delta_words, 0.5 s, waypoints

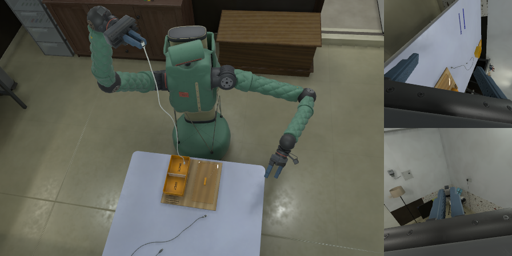R -249 710 759, 76 0 -65, -65 0 -76, 11. L 260 1660 651, -44 56 -70, -56 -78 -26, 110. Base. Camera 1889, -10 85 51, 99 11 0

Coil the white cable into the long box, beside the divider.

R up 1 away 1 tipaway 0 close 10 L left 184 up 89 near 17 tipnear 4 cw 4 tipleft 27 B500500500
